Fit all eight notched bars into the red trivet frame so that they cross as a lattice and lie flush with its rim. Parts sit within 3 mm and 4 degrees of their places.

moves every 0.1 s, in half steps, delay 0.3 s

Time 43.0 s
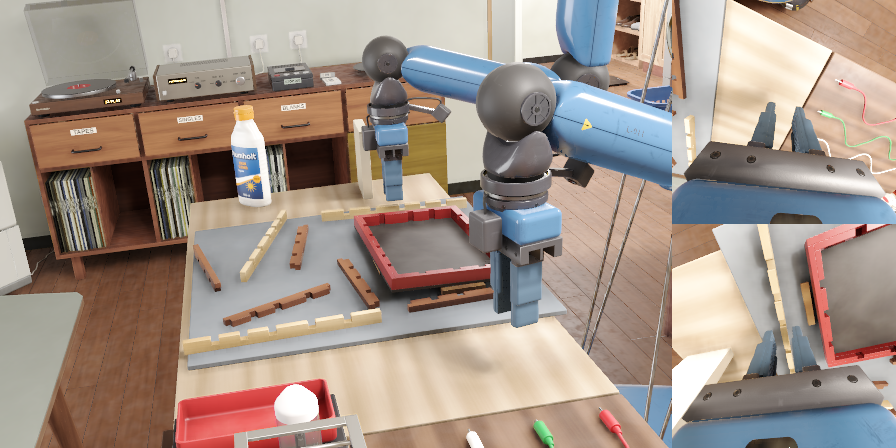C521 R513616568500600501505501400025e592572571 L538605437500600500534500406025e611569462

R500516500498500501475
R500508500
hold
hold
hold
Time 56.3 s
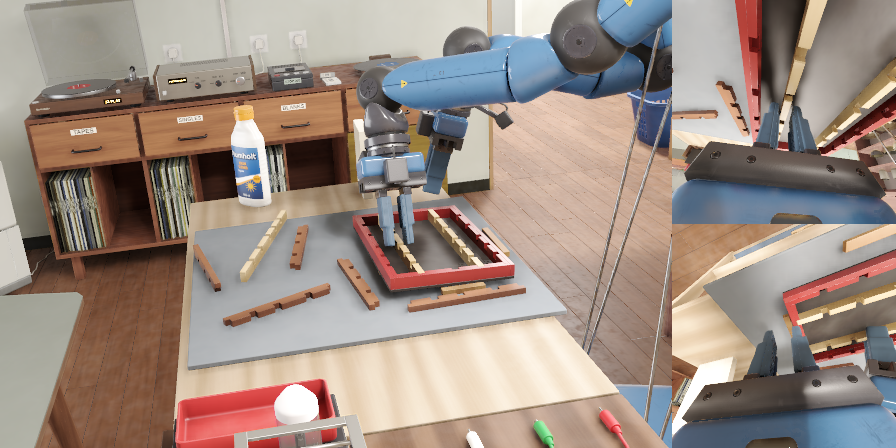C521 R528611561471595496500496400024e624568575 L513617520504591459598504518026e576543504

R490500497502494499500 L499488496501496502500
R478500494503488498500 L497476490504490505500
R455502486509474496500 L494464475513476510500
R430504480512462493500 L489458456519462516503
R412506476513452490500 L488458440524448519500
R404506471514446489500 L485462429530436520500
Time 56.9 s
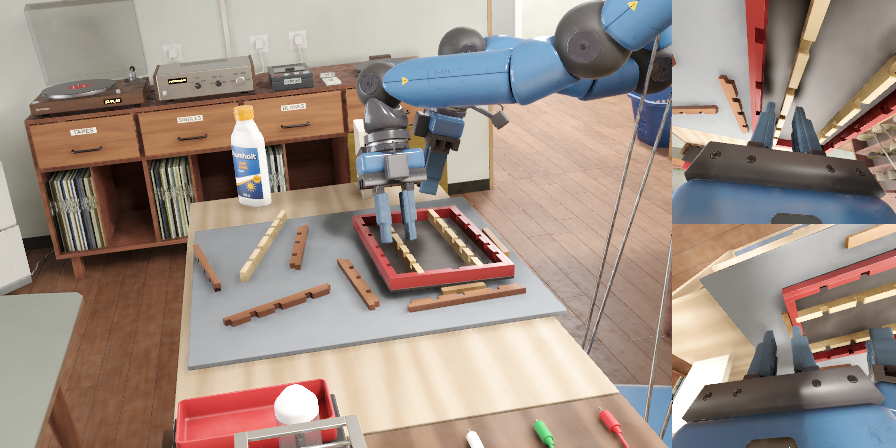C521 R526611560472596495505497400024e621569574 L512615519504592460598505521026e577545503

R401504471514444489500 L484462425532432516500
R401504471513442490500 L485464429530436510500
R401504471510442490500 L487470445525448507500
R403504473509442488500 L491478462518462504500
R401504474507442490500 L496488478508478501500
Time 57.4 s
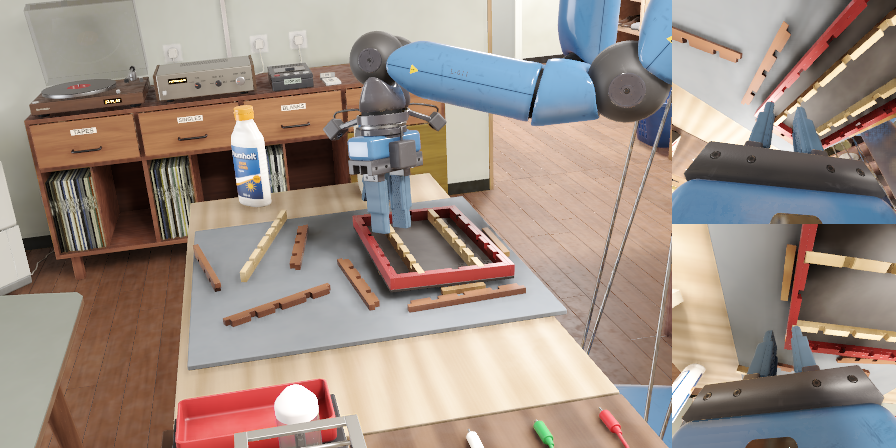C521 R502612553482598497549507413024e590572570 L509603503501599485573509568029e583555486

R401504474507444490500 L498496491503490500500
R407504475506446491500 L499498498500498500500
R418504476503450490500
R440504482502464493500
R462502489500478497500
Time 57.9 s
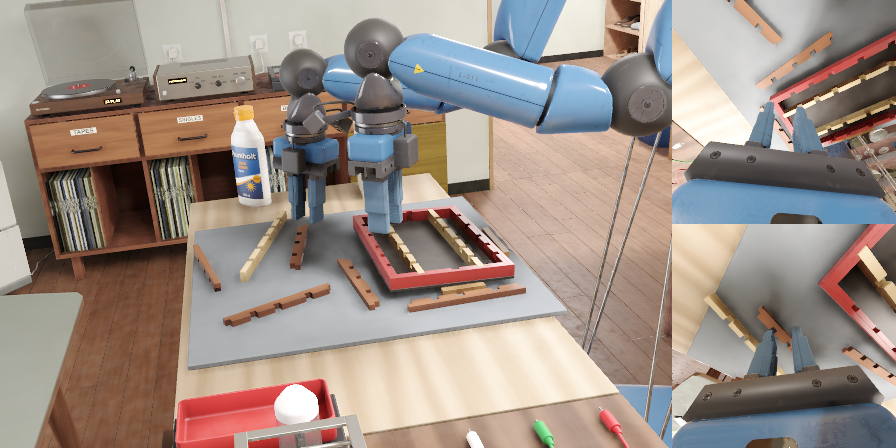C521 R472614545495600499591504458024e550559561 L507598494500600500547500588029e584557479

R484500495500488500500
hold
R500500500
hold
hold
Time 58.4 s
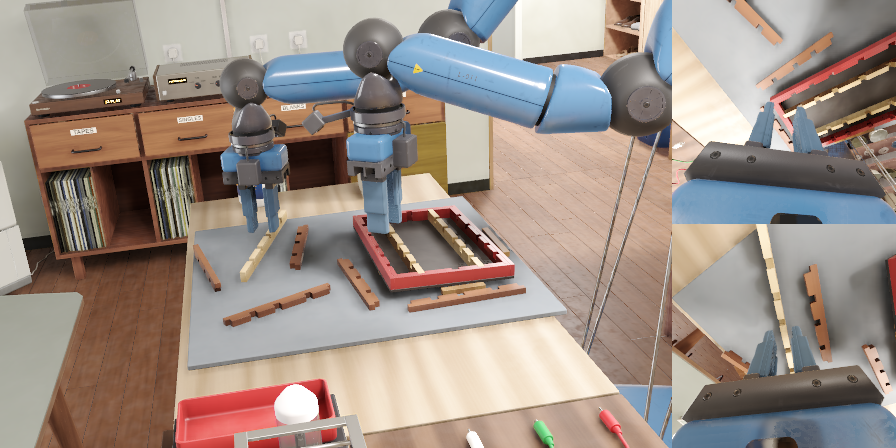C521 R460615541500600500598500483024e538550558 L507598494500600500548500588029e584557479

R500506500
R500512500
R500522500
R500528500
R500526500
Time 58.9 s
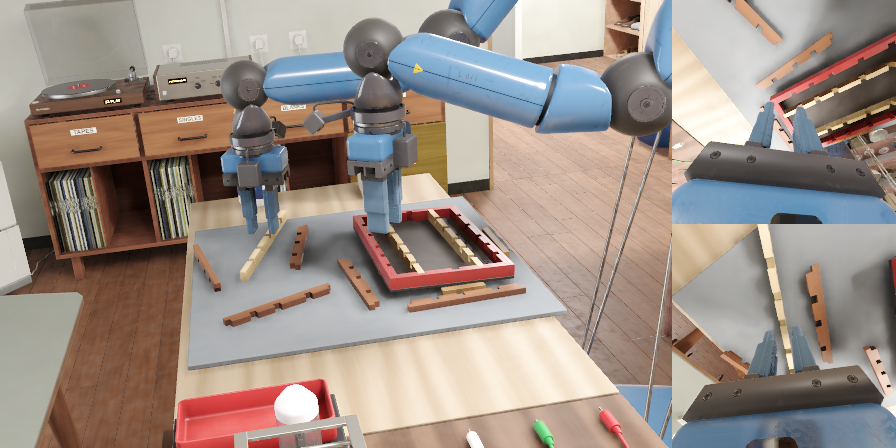C521 R460616541500600500598500482024e538549558 L507598494500600500548500588029e584557479

R500516500500500500476
R500508500
hold
hold
hold
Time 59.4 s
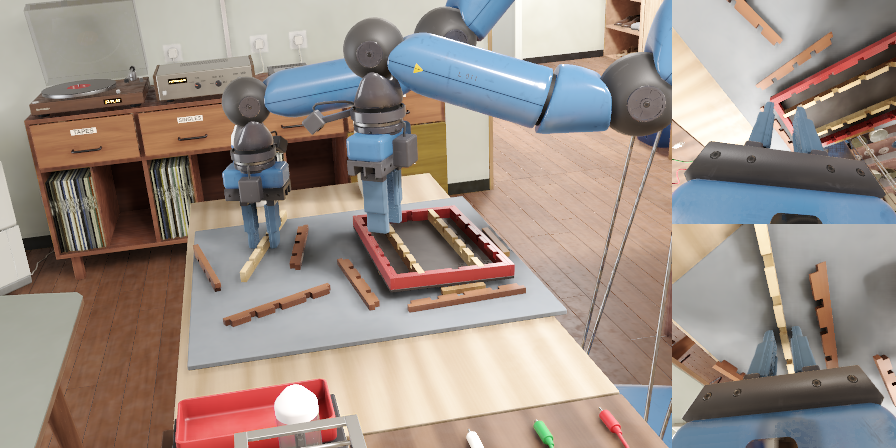C521 R459622541500600500598500482024e537548558 L507598494500600500548500588029e584557479

hold
R503496500
R507486500500508500500
R515474496500518500500
R528460491500534500500
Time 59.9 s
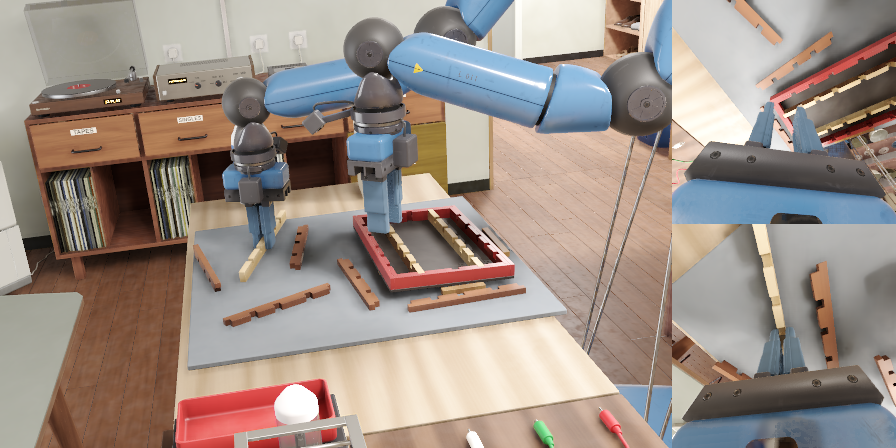C521 R459622541500600500598500482008e536548558 L507598494500600500548500588029e584557479

R542454486498552501500
R555468484497568500500
R561486482499576498500
R561496482499578498500
R561500482497578500500
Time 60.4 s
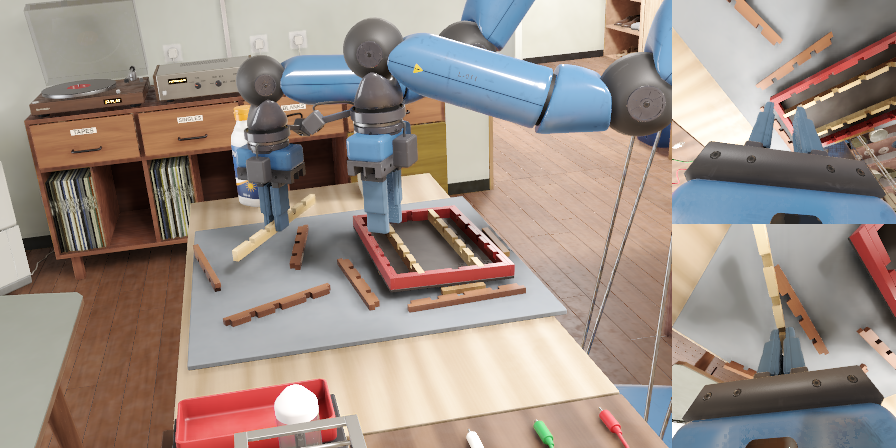C521 R467613539499600499587501451008e544554558 L507598494500600500548500588029e584557479

R564502482497578500500
R564500482499576498500
R561500482497576500500
R561500482497578500500
R562500484497578500500
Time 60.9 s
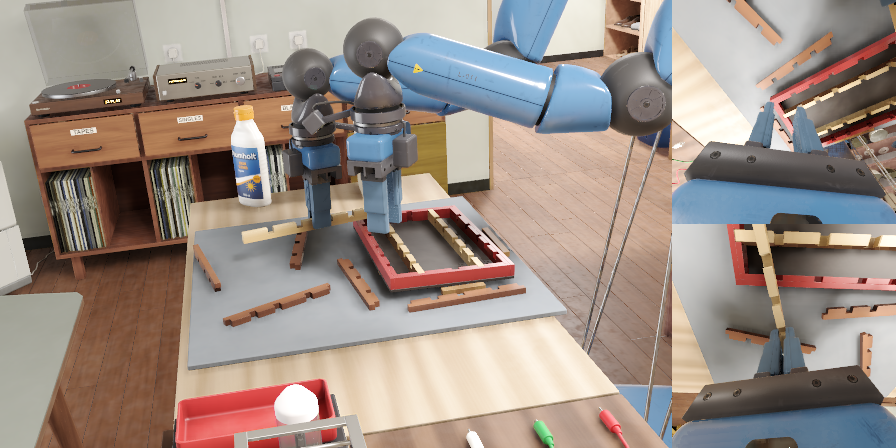C521 R486612533498600499524499403008e562565559 L507598494500600500548500588029e584557479

R561500482497578500500
R563500481496578498500
R561500482496578498500
R561500482496578498500
R561500482496578498500
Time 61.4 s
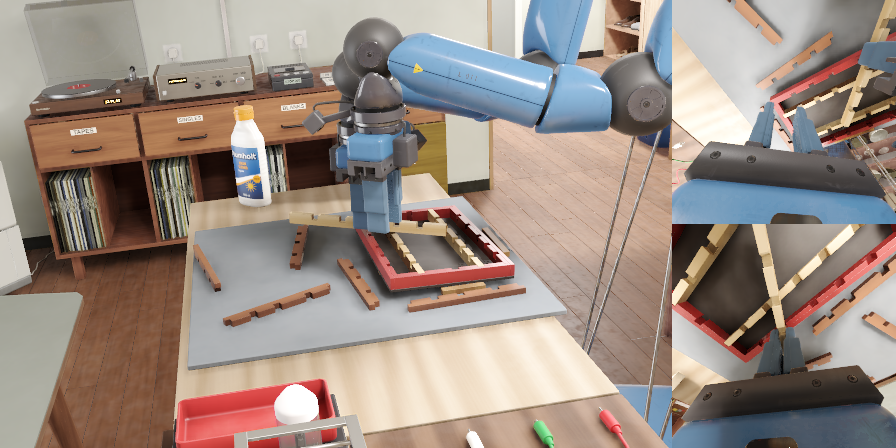C521 R504612528497600498452496413008e577569562 L507598494500600500548500588029e584557479

R560504483496576498500
R555508484496570498500
R542506489497552500500
R527504493499534498500
R514502495499518498500
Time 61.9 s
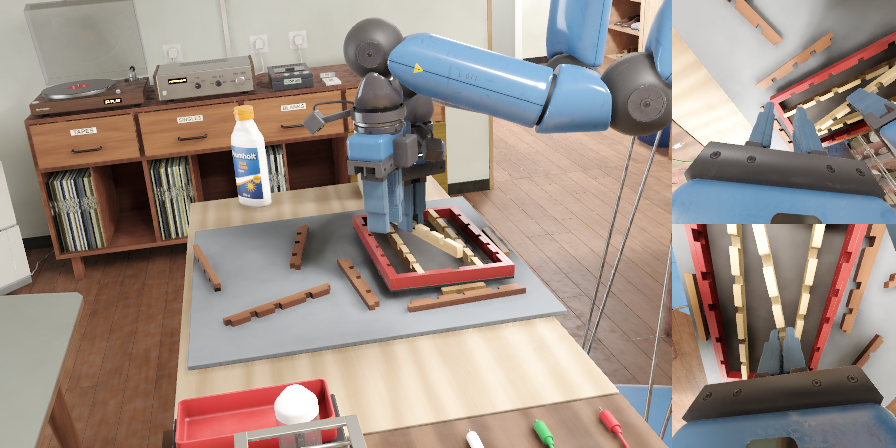C521 R520613524496600497406495466008e589572566 L507598494500600500548500588029e584557479

hold
R500500500500502500500
hold
hold
R503502500499500498500
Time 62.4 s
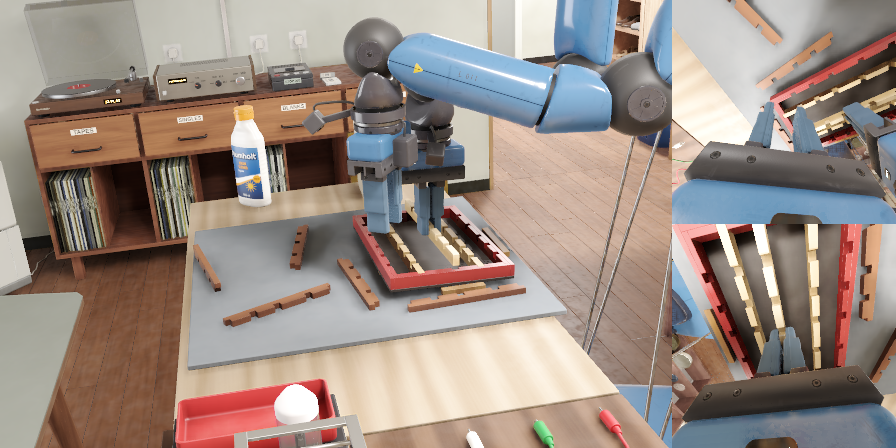C521 R524614523496600497402496483008e592572568 L507598494500600500548500588029e584557479

R503506500497502500500
R501506502
hold
R499502498499498498500
R497502500
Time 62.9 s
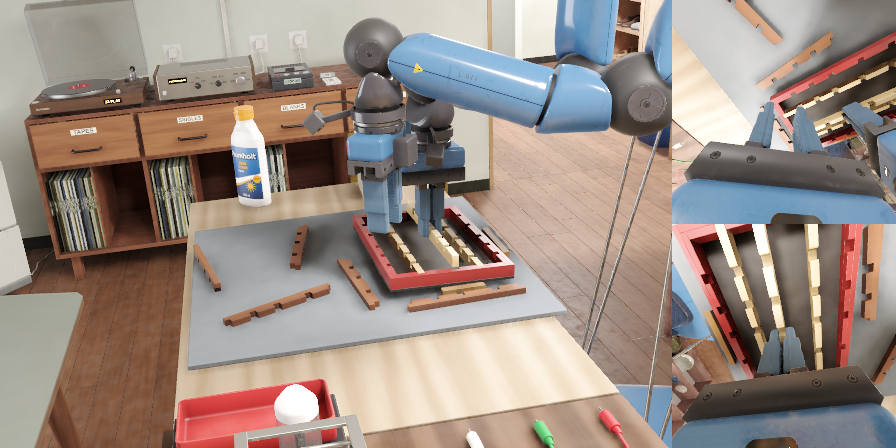C521 R524615523496600496401496484008e592572568 L507598494500600500548500588029e584557479

R498502501
R501502502
R502502503501500502500
hold
R499500498503502500500
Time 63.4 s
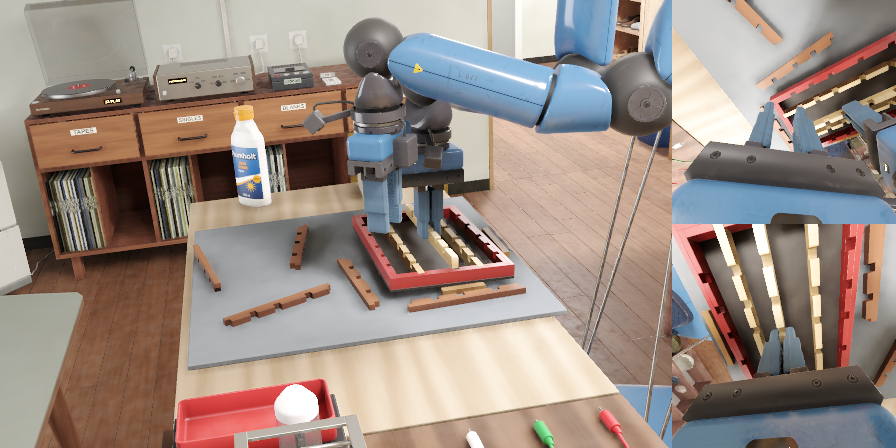C521 R524616523497600495402496483008e592572568 L507598494500600500548500588029e584557479

R497502500
R497504500
R500506500
R502508499
R502510499
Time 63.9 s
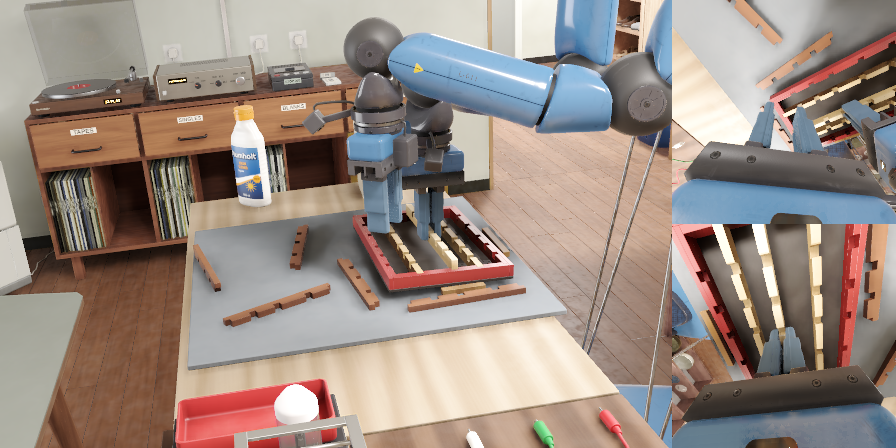C521 R524616523497600497401496484008e592572568 L507598494500600500548500588029e584557479

R500512500
R500512500
R500506500
hold
hold
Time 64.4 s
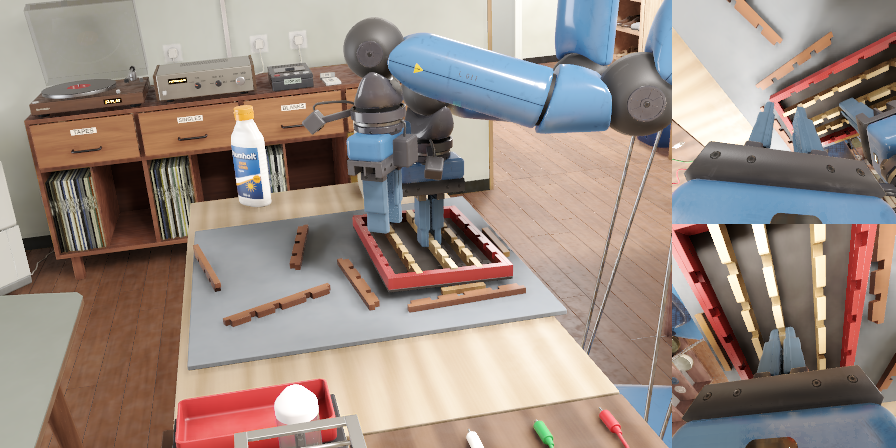C521 R524619523496600497401496484008e592572568 L507598494500600500548500588029e584557479

R500502500500500500517
hold
hold
R500500500
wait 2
R500492500 L501500494500502500500
